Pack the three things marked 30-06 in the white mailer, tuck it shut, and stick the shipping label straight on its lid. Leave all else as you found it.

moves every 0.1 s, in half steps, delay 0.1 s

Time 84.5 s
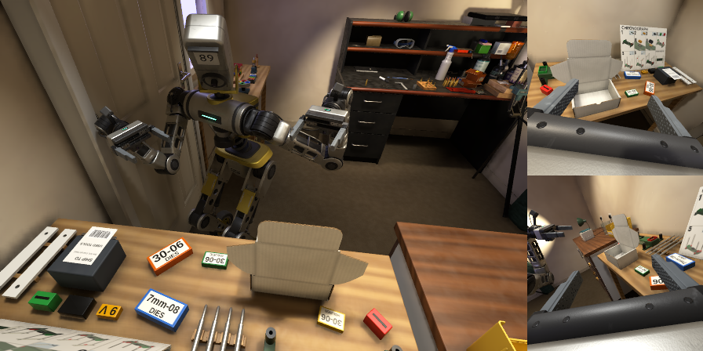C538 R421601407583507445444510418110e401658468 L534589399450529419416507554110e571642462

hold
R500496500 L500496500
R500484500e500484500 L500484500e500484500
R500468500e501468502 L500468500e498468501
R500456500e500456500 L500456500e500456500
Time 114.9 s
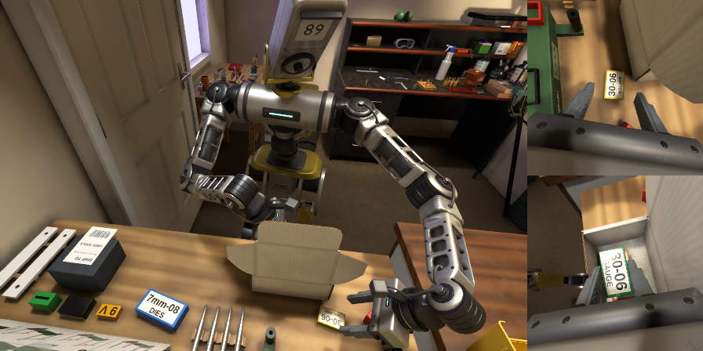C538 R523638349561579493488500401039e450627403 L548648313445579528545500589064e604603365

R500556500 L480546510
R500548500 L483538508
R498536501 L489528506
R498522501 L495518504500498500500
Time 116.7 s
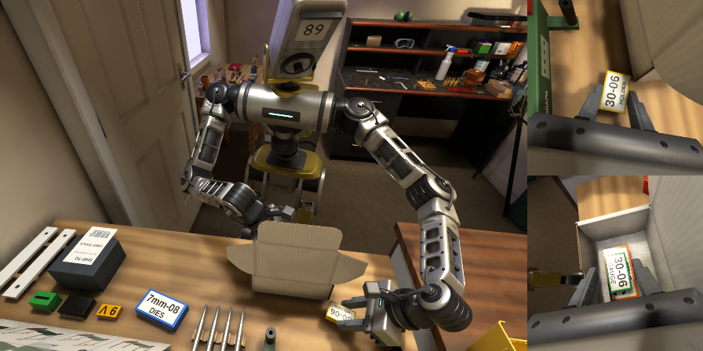C538 R521637349562578493488500401054e449628405 L551649317444579526542500591039e610604369

R427428510500500490500 L570470565500484500500
R412438510500500487500e440486513 L560472578500484500500
R410440504499500488468 L542466584501484502500
R410440494499500488500 L502458582501482502500
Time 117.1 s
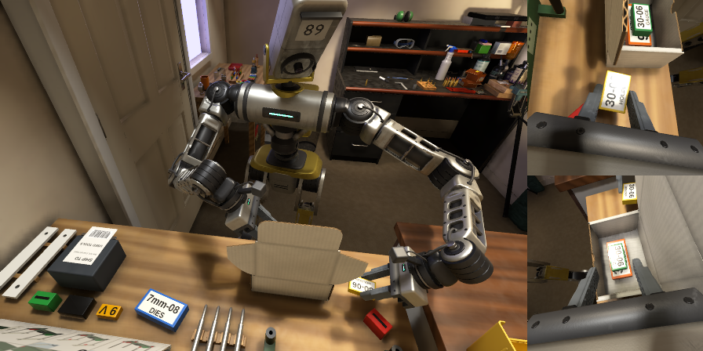C538 R504623351568573492488500401053e437625407 L564642332441579518530500595039e630598386

R412438484499500488500 L464454575500482500500
R415440475499500486500 L433458564502484499500
R423440466499500486500e461450492 L416464552503484500500
R456452446498500484500e481450482 L405474537501486502500
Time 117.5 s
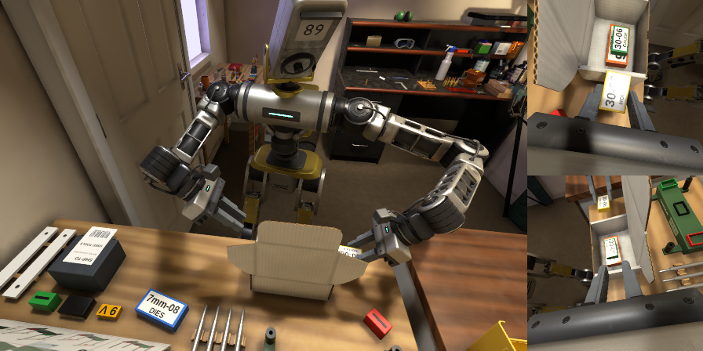C538 R486610346575566491488500401022e429618406 L552633346440579511518500598039e635593391

R490470432497500482500 L401486528500490503500
R523494442499500486500 L397502516501494502500e453528445
R536510462498500491500 L399512507500496500500
R529512482 L416514499
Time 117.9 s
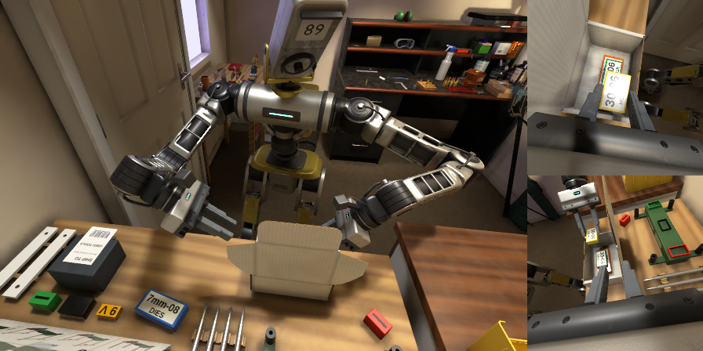C538 R488607335581558491489500401022e433613401 L530633350439579508512500599039e626599381

L440514498
L469508499
R500500500
hold
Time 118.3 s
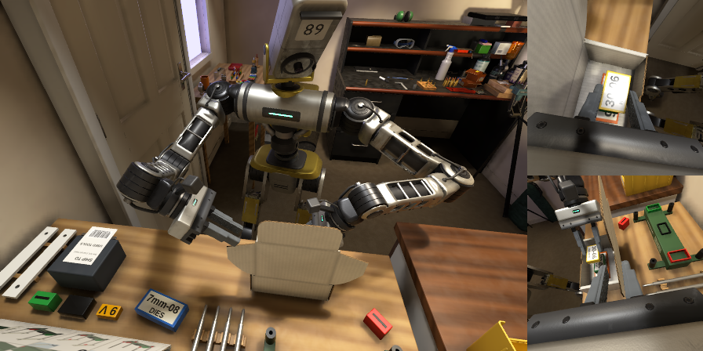C538 R489608334581558490488500401022e434613401 L522635349439579507512500599039e620602376

L502500499
L500504500
L500516500
L503532500
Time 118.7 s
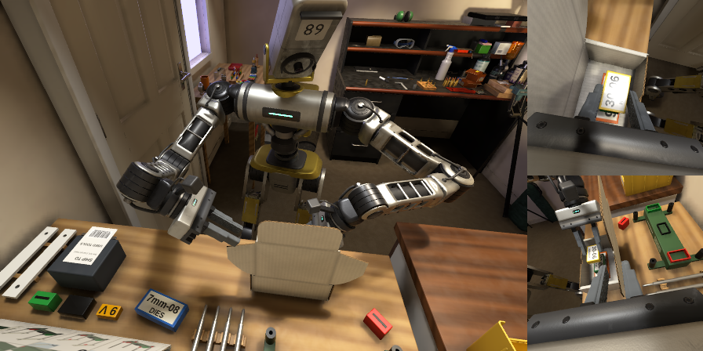C538 R489608334581558490488500401022e434613401 L522636349439579507512500599039e620602376

L503540500
L502542499
L500534500
L500526500
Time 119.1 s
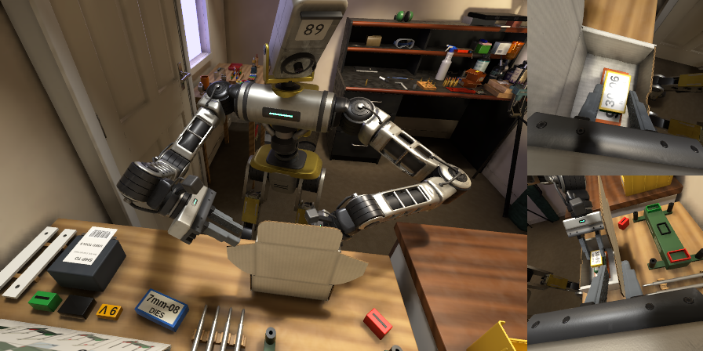C538 R489608334581558490488500401022e434613401 L522644349439579507512500599039e621605377

L500516500
L500510500500500500515
hold
hold
